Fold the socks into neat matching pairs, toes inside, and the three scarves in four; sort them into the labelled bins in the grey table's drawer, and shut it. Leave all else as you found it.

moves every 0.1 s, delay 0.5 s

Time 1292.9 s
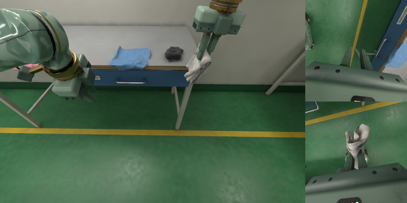C547 R537552340495600500600505503011e587505285 L447575323500594534500466594023e382540277 E500548

L510521532515500500500
L510521533516500500500
L510521532516500500500
L510521532515500500504
L510521532514500500500
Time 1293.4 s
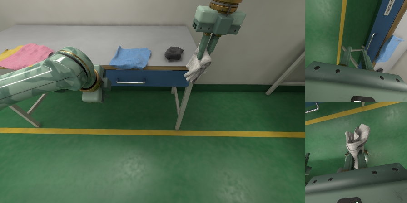C547 R537552340495600500600505503011e587505285 L453587339500581559500441581031e387554280 E500548

L509520531513501500500
L509519530513501499500
L508518528513500499503
L507516526511500500500
L507515524510500500500
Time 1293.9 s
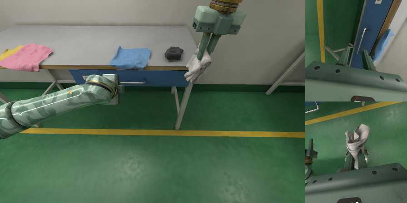C547 R537552340495600500600505503011e587505285 L459599358499562578500422562035e395567281 E500548

L506513521509500500500
L505511517508500500500
L503507510
hold
hold
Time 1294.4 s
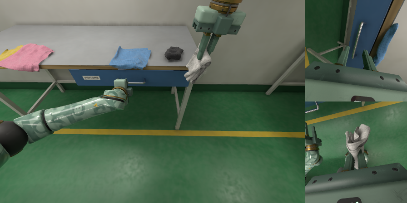C547 R537552340495600500600505503011e587505285 L463609373500544590500410544038e405574282 E500548

hold
hold
L499499500
L499498501
hold
hold
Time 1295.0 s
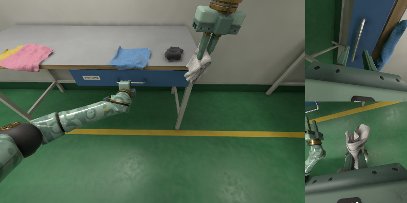C547 R537552340495600499600505503011e587505285 L464612378500538593500407538038e409577283 E500548

hold
L500501503
L500503508
L500504511
L500505512e509496506
L501505513e511496506
L500505514501500500497e512497506
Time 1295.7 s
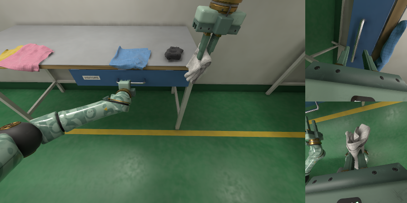C547 R537552340495600499600505503011e587505285 L464612379500538593500407538038e410577283 E500548

L500505514500500500497e513498505
L500505513500500500500e513499504
L500504511
L500503508
L500501504
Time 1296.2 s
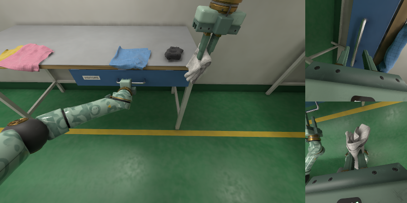C547 R537552340495600500600505503011e587505285 L464615386500537593500407537038e415575286 E500548

L500500501
hold
hold
L500499499500500500464
hold
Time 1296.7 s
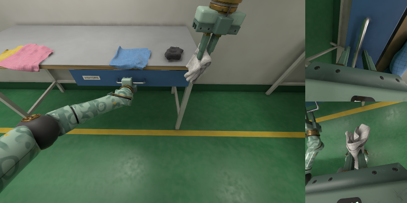C547 R537552340495600499600505503011e587505285 L464618392500537593500407537035e421575288 E500548

hold
hold
hold
hold
L500501498
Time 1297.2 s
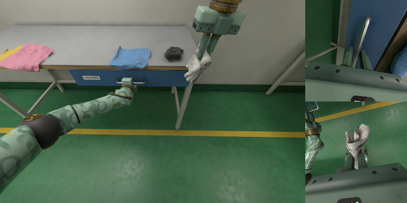C547 R537552340495600500600505503011e587505286 L464618393500537593500407537011e421575288 E500548

L500501495
L500501493
L500500491
L500500490
L500500490
L500500491
L500500491
L500500490
